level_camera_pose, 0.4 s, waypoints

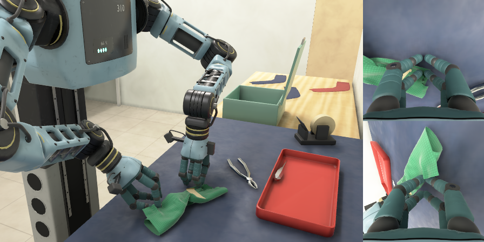R -59 455 674, 70 71 2, -71 70 -2, 0, tips 19 -3 132, 19 10 132, -19 4 131, -19 -5 131. L 37 469 785, -4 100 2, 40 0 92, 3, tips 18 9 131, 19 -9 131, -19 -10 131, -19 9 131. Base. Camera 485, 0 35 94, 100 -1 0
R485614419570571502429570498000t500500500i500500500m500500500r500500500 L509617446496600502540500592003t500500500i500500500m500500500r500500500 B500500500

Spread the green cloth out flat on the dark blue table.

R488609417551586498414552503000t500535473i500452457m500458460r500542460 L509618446496600502540500592003t500500501i500499500m500497501r500503501
